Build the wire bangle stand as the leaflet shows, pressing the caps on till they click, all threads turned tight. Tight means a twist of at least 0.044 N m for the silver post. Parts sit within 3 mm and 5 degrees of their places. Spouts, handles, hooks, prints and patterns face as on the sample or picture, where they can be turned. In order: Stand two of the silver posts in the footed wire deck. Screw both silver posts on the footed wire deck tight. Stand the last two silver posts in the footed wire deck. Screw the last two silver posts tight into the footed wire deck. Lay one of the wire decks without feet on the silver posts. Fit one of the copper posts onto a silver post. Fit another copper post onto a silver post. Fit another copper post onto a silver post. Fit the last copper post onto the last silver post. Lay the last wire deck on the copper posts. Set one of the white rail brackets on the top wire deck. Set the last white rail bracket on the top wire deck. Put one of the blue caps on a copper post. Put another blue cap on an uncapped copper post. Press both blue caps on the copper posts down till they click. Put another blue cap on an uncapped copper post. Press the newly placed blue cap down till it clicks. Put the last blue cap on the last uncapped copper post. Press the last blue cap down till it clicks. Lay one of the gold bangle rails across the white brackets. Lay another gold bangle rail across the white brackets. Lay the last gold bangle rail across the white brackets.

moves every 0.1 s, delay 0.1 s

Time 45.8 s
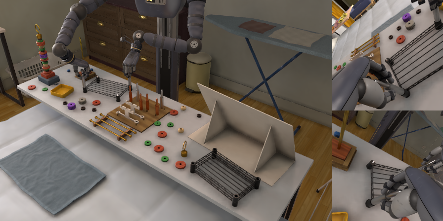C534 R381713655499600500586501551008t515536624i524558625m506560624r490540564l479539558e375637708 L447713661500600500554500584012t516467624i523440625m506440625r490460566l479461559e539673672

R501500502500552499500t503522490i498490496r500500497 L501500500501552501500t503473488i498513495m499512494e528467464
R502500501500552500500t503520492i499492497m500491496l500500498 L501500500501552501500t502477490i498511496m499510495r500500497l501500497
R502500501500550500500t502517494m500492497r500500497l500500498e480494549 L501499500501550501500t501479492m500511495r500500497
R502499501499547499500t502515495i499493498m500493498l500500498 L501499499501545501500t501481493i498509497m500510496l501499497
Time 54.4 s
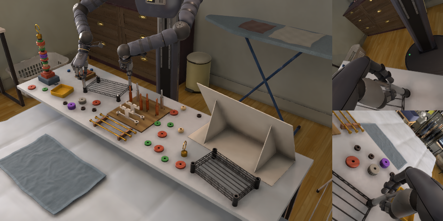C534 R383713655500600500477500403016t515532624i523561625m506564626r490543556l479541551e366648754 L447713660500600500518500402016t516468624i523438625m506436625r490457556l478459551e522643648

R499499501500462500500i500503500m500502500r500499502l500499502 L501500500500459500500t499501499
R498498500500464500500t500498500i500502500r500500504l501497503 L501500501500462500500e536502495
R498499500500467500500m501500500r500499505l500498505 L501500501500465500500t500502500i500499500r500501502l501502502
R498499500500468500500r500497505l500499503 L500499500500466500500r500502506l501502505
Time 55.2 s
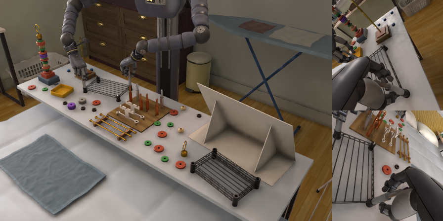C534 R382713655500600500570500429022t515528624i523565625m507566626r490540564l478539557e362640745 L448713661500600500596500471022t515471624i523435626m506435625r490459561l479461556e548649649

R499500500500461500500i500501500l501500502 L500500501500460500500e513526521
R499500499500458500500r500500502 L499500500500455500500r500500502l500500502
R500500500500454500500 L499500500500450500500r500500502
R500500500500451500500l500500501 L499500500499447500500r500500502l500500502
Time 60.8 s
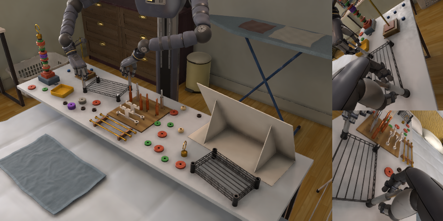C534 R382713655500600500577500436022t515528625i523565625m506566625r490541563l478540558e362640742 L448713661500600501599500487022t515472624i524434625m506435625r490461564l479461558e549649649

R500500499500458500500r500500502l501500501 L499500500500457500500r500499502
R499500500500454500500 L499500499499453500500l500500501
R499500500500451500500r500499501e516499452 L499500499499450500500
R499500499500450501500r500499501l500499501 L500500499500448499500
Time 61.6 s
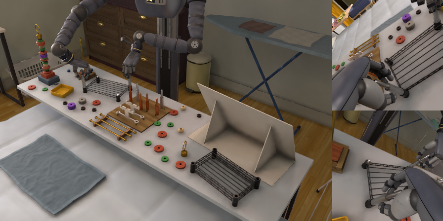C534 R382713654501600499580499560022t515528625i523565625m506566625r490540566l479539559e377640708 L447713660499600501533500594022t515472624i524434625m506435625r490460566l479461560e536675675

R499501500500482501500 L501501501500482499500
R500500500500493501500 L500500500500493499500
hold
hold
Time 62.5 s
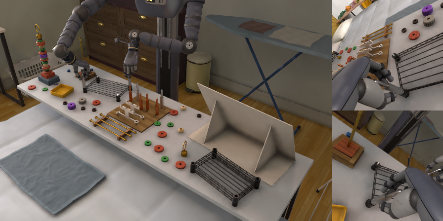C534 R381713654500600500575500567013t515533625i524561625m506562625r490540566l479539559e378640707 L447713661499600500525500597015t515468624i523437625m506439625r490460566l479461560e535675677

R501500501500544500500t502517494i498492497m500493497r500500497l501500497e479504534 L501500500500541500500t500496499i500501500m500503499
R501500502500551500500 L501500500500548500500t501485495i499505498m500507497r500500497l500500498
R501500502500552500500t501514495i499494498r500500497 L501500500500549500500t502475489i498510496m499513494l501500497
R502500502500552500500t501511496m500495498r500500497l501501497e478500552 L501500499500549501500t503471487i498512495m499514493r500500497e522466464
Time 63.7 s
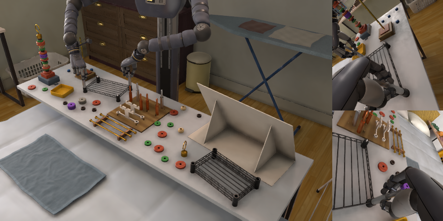C534 R382713655499600500538500407010t514534624i524559625m506561625r490541558l479540552e361638751 L448713660500600500589500454008t518464623i523441624m506440625r490459558l479460553e543642645

R503500500500535500500e517533517 L499499500501533500500t497485495i500504499r500499498
R503501499500539500500t502506498i500499499e527546514 L499499500500537500500t497486495m500509496l500499499
R501501499500547500500t503507499i500499500 L499500500500544500500m500508497r499499499
R500500500500545500500t504509498i500498500m500495499r500501499l500500499e533542499 L499500500500542500500t496487495i499502499m500507497r499498499
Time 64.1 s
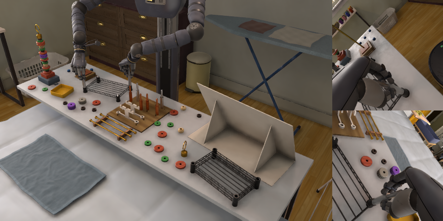C534 R383713655500600500484500401010t513535624i524558625m506561625r490542559l478541553e370654756 L448713660500600500554500416008t517464624i523442624m506441625r490458556l478459551e531643646

R501500499500535500500t504512497i499496499m499493498r500501498 L499499500501534500500t496488496
R501500500500522501500t503510497m499495498l500501498 L499499501500521500500
Rt502507498i499497499m500496498 L499499501500509500500
Rt501504499i500498500m500497499 Lt497486495i500504499m500508496
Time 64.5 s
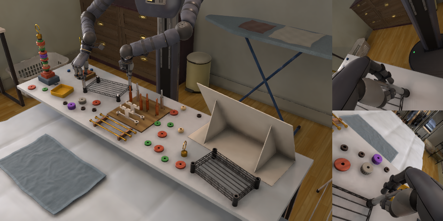C534 R383713654500600499444499417009t515536624i524559625m506561625r490543557l478542552e378663755 L448713660499600500516500401009t517465624i523441624m506441625r490457556l478458551e522642648

Rt501502499i500499500m500498499r500500501l501499501
Li500505499m500509496
Rt500501500i500499500m500499500l500500501 Lt498493498i499502499m500505498
R500501500501499499500t500501500i499500500m501500500r500500499l500501499 L499500501500499499500t500501500i499499500m500500501
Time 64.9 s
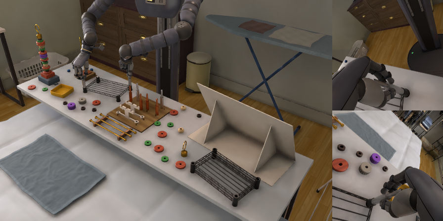C534 R383713654499600499443499418010t515535624i524560626m506562625r490542558l479541552e378663754 L448713660499600500515501401008t517464624i524442624m506440625r490457556l478458551e521642648

R500500499501495499500t500499500i500502500m500501500 L498500501500495499500t500502500i499498500m500498500
R500500499500489500500t500497500i500503500m500503500 L498500500500489500500t500503500i500496500m500497500e509499497
R500501500500476500500t500496500i500504500m500504500 L499500500500478500500t499502500i500496500m500496500
R500501500500459500500t500494500i500504500m500505500r500499502l500499502 L500500500500465500500t499502500m500497500
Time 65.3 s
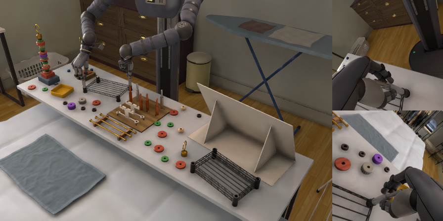C534 R383713654500600500454500411015t515533624i524562626m506564626r490542557l478542551e375660756 L447713660500600500526500404014t517468624i523439624m506438625r490457556l478458551e525642647

R499499500500454500500t500496500m500503500r500497503e467457500 L501500501500460500500i500499500
R499498501499458500500m500500499r500498506l501498505e469453491 L501499501500464501500i500502500e533498495
R498498501499462499500i500501500m500499500l500499504e475457486 L501500500500468500500t499502500i500501500m500499500r500501502l500501501
R497499501500465499500l500500503e483467482 L501500500500469500500
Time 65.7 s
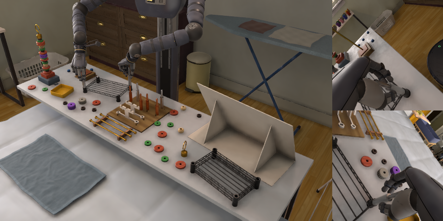C534 R383713655499600500514500401022t515529624i524565626m506567625r490540561l478540555e362642753 L448713660500600500572500430017t517469624i523438624m506436625r490457556l478458551e539642644

R497499500500466500500m500499500r500500502l500500502 L500500501500470500500i501498501m500499500r500500503e519500499
R498499500500466500500r500500502 L500500501501471500500t499501500i501497501r500501504l501501505e519511506
R500500500500464499500r500500502 L501500501501469500500t499501500r500501503l501500504e519520512
R500499500499459499500r500500502l500500501 L501500501500465500500r500503504l501501503
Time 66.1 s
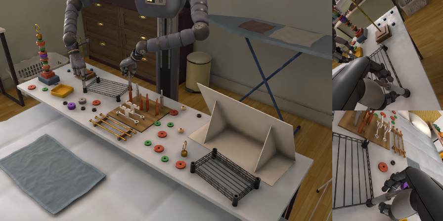C534 R382714655499600501560501420022t515528624i524565626m506566625r490540564l478540557e362639745 L448713660500600501595500468020t516471624i524436625m506435625r490458560l478460554e547645646

R500499500499455500500 L500500501500462500500r500502504l500500502
R499500500500451500500e513506458 L499501500500458500500i500499500
R499500499500448500500l501500501 L499500499500455500500l500500502
R499499499500446500500 L499500499499453500500r500500502
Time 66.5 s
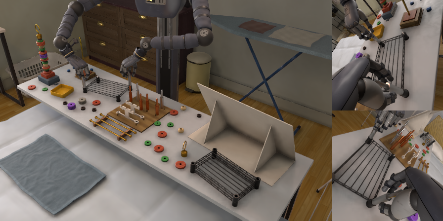C534 R382713655500600500597500475022t515528624i524566626m506566625r490540566l478540558e367642729 L448713661500600501597500524022t515471624i524435625m506435625r490460564l478460557e551658656

R499500499500445501500l501499501 L500500499499452499500
R499500499500445501500 L499500500500453499500r500499501l501500501
R499500499500447501500e524490456 L499500500500455499500r500499501
R499500499501458502500 L500501501499462499500
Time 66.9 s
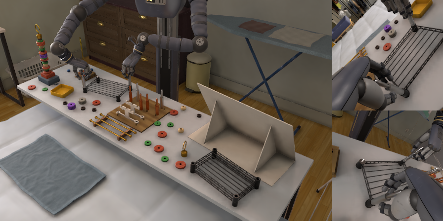C534 R382713654501600499590500543022t515528624i524566626m506566625r490540566l479539559e375641713 L447713660499600501566500575022t515471624i524434625m506435625r490460566l478460558e545669667

R499500499501470502500 L500501501499471499500l500501501
R500500500500484501500 L500500501500484499500
L500500501
hold
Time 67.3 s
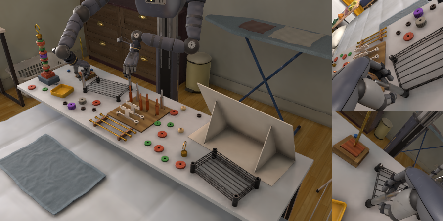C534 R382713654500600499561500579022t515528624i524566626m506566625r490540566l479539559e380639704 L447713660499600501529500596022t515471624i524434625m506435625r490460566l479461560e535675676

hold
R500501500t500504500i500495500m500496500 L500500500500501500500t500497500i500503500m501504500
R500501500500502500500t500505500i500494500m500495500 L500500500500503500500t500496500i500504500m501505500
R500500501500508500500t500505500 L500500501500508500500i500504500m500505500e506496492
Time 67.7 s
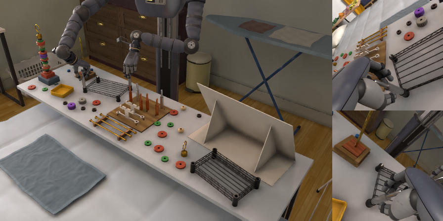C534 R381713654500600499562500578016t515531624i524562626m506563625r490540566l479539559e380639704 L447713660499600501531500595017t515469624i524436625m507438625r490460566l478461560e536675676

R500499501500515500500t500505499i500497499m500498499 L500500500500515500500t500497500i500504500
R500500501500528500500t501514495i499492497m500494497r500501498l500500498 L501500500500529500500t501492498i499503499m499504498r500500499l500500499
R500500501500541500500t502517494i498491497m500492497r500500497 L501500500500542500500t502481493i498508497m500509495r500500497l501500497e530479471
R501500502500548500500l501500497 L501500500500549500500t502481492i499508497m500509495
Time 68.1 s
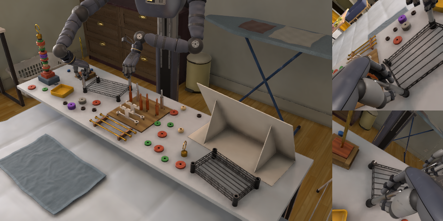C534 R381713654499600500587501549009t514535624i524558625m506560624r490540564l479539558e376641711 L447714661500600500565499576010t516465624i523441624m506440625r490460565l478461559e544670668

R501499502500550500500t503519493i498491497m500491497r500500497e476504545 L501499500500550501500t501480492i499508497m500510495r500500497l501499497
R501499502500550499500t503518494m500493497r500500497l501501498 L500499500500551501500t501478491i499509497m499511495r500500497l501499497
R501500501499549499500t502515495i499493498l500500498 L500499500501550501500t501475489i498510496m499513494
R502499501499544499500t502512496i499495498m499495498r500500497l500500498e483497544 L500499500501545501500t501473487i498511495m499514493r500500497l500500498
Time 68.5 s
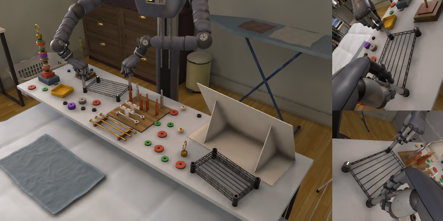C534 R382713655499600500598501479009t515535624i524558625m507559625r490540561l479540555e367642730 L448714661501600500599499512008t517464623i523442624m506441624r490460561l479460555e551654653

R502499501499539500500t502509497i499496499m499497499l500500498 L500499499501540501500t501473488i498512495m500515493r500500497l500500498
R502500501500537500500t501506498i499498499m500498499r500501497l500501498 L500499499500538500500t500476490i498510496m500514494l500500498
R502499500500537500500t501505498m500499499l500501498 L500499499500537500500t500478491i498509497m500513495r500499497l500499498
R501500500499536500500i500498499 L500499499500537500500t500480492i498508497m499511495
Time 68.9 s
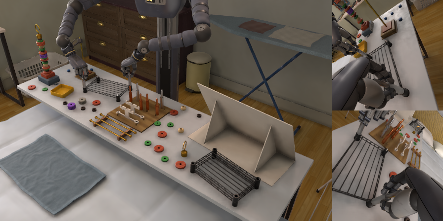C534 R382713655499600501576501435010t514534624i523558625m506560625r490540559l479540553e363640741 L448714660500600500593500463008t517464623i523442624m507440625r490460559l479460553e547644646

R501500500499536500500t502507498m500497499r500501499l500501499 L499499500501537501500t499483494i499507498m499510496l500499499
R502500501500535500500t503511497i499496499m500494498 L499499500501537501500t499485495i499506498m499509496r500499499l500499499
R502500500500534499500t505517494i498493497m500491496r499501499e503509516 L499499500500536500500t498487496i499505499
R503500499500536499500t506518494m499490496r499501499e513528518 L500499500499537500500t498489496m500507497
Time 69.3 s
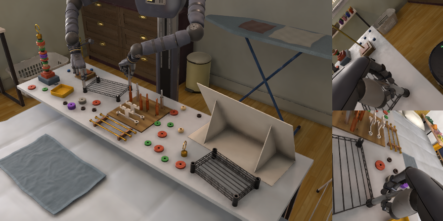C534 R383713655499600500529500404009t512535623i523557625m506561625r490541557l478541552e361638751 L448714660500600500556501417008t517464624i523441624m506441625r490458557l478459551e534643646

R502500499500539500500t506517494i499494498l500500499e522540517 L500499500500540500500t497490497i499504499r499499499
R501499500500539500500t508517495i499496499r500501499 L500499500500539500500t496491497m500506498
R499499500500534500500t510516495i500497499m500491496r500501499 L499499500500533500500t495492497i500504499m500505498r499499499
R499499499500525500500t512514496i500499499 L500499500499524500500t494492497i500503499m500504499
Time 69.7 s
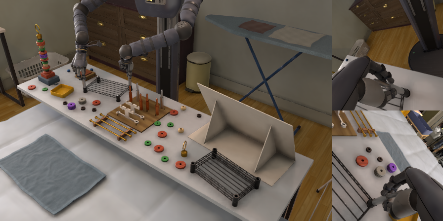C534 R383713655500600500477500403007t508536623i523554624m506561625r490542556l478541551e369652756 L448713660499600501506501400008t520465624i523441625m506442625r490458556l478458551e519641648

R499499500500514501500t513510497i500501500m500493497 L500499501499513500500t492493497m500502499
Rt513508499i500503501m499494498 L501500501t491494498i499503499m500501499
Rt512506499
Rm499494498 L501500501500500499500t491493498
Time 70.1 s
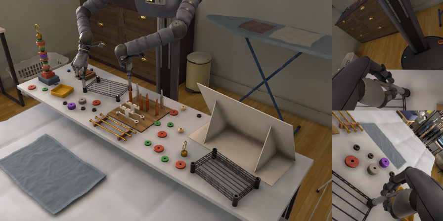C534 R383713655500600499466499406008t510535624i523555624m506562625r490543556l478541551e371655756 L448713660499600500495500400008t520465624i523441625m506443625r489457556l478458551e515641649

Rt508504499i500503501m500495498 L501499500t491491497i500504499m501502499
R499500500t504504499r500500501l501500501 Lt491492497
Rt502502500i500501501m500497499l500500501 L501499500500500500500t494495498i500502499m500502499
R500500500500499500500t500501500i500499500m499500500r500500499l500500501 L501499501500499500500t499500500i499500500m500501500
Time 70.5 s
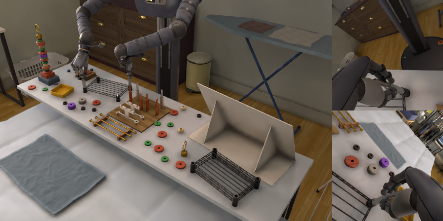C534 R383713655500600499466499406010t515534624i523557625m506562625r490543557l478541551e371655756 L448713660500600501495501400008t520465624i524441625m506442625r489457556l478458551e515641649

R500500500500496500500t499500499i500500499m500502500r500500499l500500499 L500500501500496500500t500502500i499499500m500499500
R499500501500491500500t499498499i500502499m500503500l500500499 L500500501500491500500t500503500i500497500m500497500
R499500501500484500500t500497500i500504500m500504500 L500499500500483500500t499504500i500496500m500495500e517500494
R500500501501475500500t500496500i500504500 L500499500500471500500
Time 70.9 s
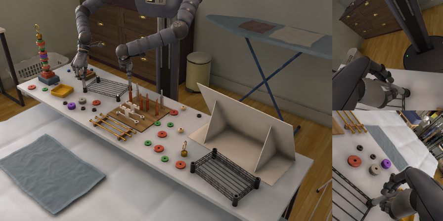C534 R383713655499600499478499402014t515532624i524558624m506564625r490543556l478541551e368652756 L447713660500600501509501400014t521468624i523438625m506440625r489457556l478458551e519642648

R500500501501468500500i500504500 L500500500500462500500m500496500r500500501
R499500501500466499500i500504500r500499502l500500501 L501501500500458500500t497502500i500499500m500497500r501502503l500501501e542504493
R499499500500466499500t500499500i500503501r500499504l501499504 L501499500500457500500t496502500i500499500r500502506l501502505
R499499500500466500500i500503501r500497505l501499503 L501499501500457500500m501498500r500501504l500501504
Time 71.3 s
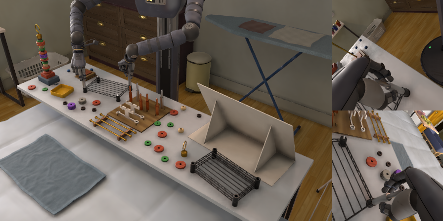C534 R382713655500600501526501403020t515529624i524563624m506566625r490542558l478541552e363643753 L448713660500600500563500423020t518470624i523435625m506435625r490459559l478459552e535643645

R499499500499466500500t500499501m501500500r500499506l501498505 L500500501500458500500t497502500r500500503l500501503
R500500501499466499500l500500503 L500500502501459501500r500500502l501502503e528509505
R501500500500467499500i500501500r500500504l500500503 L500499501501461501500r500500502l501502503e526524515
R501499500500470500500l500500502 L500500501500466500500r500500502
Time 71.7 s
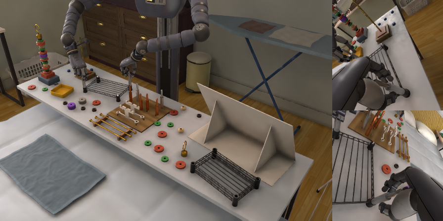C534 R382713655500600500564500423022t514528625i524565625m506566625r490540563l478540557e363643749 L448713661500600501594500465022t515472624i523435625m507434625r490459562l479461556e545644645

R500499500500477500500r500500502 L500500499500475500500r500500502
R499500500500487500500l501500501 L500500499500487500500r500500502l500499501
Rr500500501l501500501 Lr500500502
R500500500 Ll500499501
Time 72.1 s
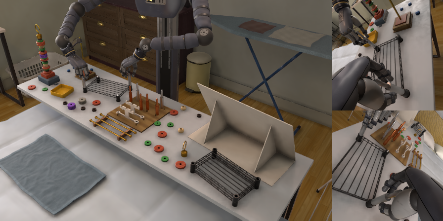C534 R382713655500600500583500444022t514528625i524566625m507566625r490540565l478540558e365645742 L448713660500600501600500494023t515472624i523435625m507434625r490459565l479462558e550651651

hold
Rt501506500i500496500m500495500l500500501 Lt500497500i500505500m500504500
L500500500
Ri500496500m500495500 L500500500500503500500t500497500m500504500
Rt500503499i500499500m500498499 L500500500500509500500t500497500i500502500m500503500
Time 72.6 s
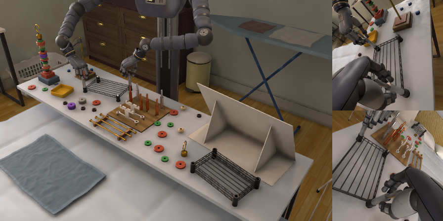C534 R382713655500600500582500443014t515532625i524562625m507562625r490540566l479540559e365645742 L448713660500600501600500493017t515470624i523439625m507437625r490459566l478461559e550651650

Rt501510497i499497499m499496498r500500499l500500499 L500500500500516500500
Rt501515495i499495498m499494497r500500497l500500497 L500500500500526500500m499500500
Rt501510497i500497499m500496498l501500497 L501500499500535500500t501489497i499506498m499505498r500500499l501500499
Rt501510497i500497499m500495498r500500497 L500499498500540500500t502476490i498513495m499512494r500500497l501500497
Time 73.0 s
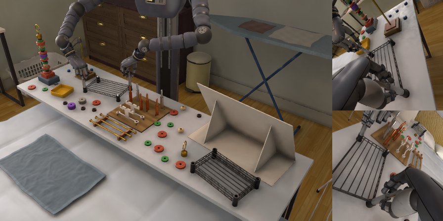C534 R382713655500600500582500443010t515535624i523560624m506561625r490540564l478540558e365645742 L448713661500600500594500465013t516468624i523440625m506439625r490459566l478461559e545645647

Rt501512496i499496499m500493498r500500497l501501498 L500499499500543501500t503469485i497517493m499515492
Ri499496499l500500498 L499499500500544501500t501473488i498515494m500513494r500500497
Rt501513496r500500497l500500498 L500499501500544500500t499475489i498515494r500500497l501500498
Rt501512496r500500497l500500498 L500498500500543500500t496477490m501510496l501499498
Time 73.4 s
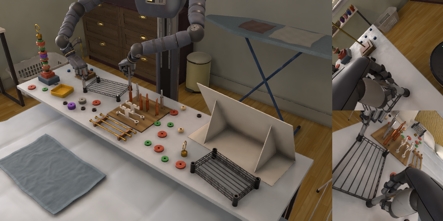C534 R382713655500600500582500443009t515535624i523559624m506561625r490540561l479540555e365645742 L448714660500600500556500417006t522463623i523441625m505444624r490459562l479461556e532645647

Rt501510497m500494497l500501498 L500499500500542500500t491481493i498512496m500506497r500500497l500499498
Rt500509497i500497499r500501497l500501498 L501499500500536500500t487488495i498509497m500501499r500500497l500500498
Rl500501498 L501499501500528500500t484493497i499507498m500497500l500500498
L501499500500516500500t485498499i499505498m501495501r500499497l500499498
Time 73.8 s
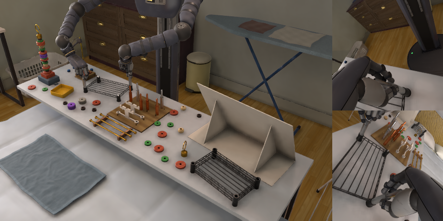C534 R382713655500600500582500443009t516536624i524560625m507561625r490540558l479541553e365645742 L448713660499600501504501400003t527461622i523440625m505447623r490460559l479460554e517643650

Lt486501500m501493502
Rt500510497i499496499r499501499l500501499 Lt486502501i500504499m501493503
Li500506499r500499500
Rt500507498i499497499m499495498r500501500 Lt490500500i499506498m501495502
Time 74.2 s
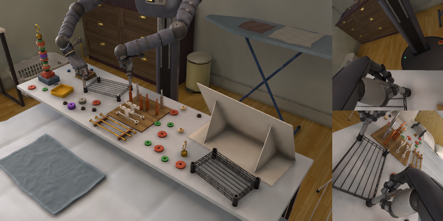C534 R382713655500600500582500443009t516536624i524560625m507561625r490541556l478542551e365645742 L448713660499600501495501400004t527462622i524439626m505447623r490459557l479459552e515643650

Rt500502499i500499499m500498499r501500500l500499500 L501500501499500499500t497500500i499502499m500499500
Rt500499500i500501500m500501500r501499501 L501500501499498499500t500500499i499499500r500501500
Rt500498500i500502500m500502500 L502499501500493500500t499502500i500497500m500497500
Rt500497500i500503500m500503500 L502499501500485500500t499504500i500496500m500496500e516500494
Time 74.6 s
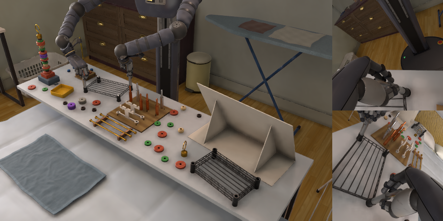C534 R382713655500600500582500443012t516535624i524561625m507563625r491541557l478541551e365645742 L448713660500600500497500400004t528462622i523439626m505447623r490459557l479459552e517643650

Rt500496500i500503500m500503500 L502500501500472500500i500496500m500495500
L502500500500461500500t499503500
Ri500502500 L502499500500455500500t500501500m500498500
Rm500499500 L501499500500453500500e545503495
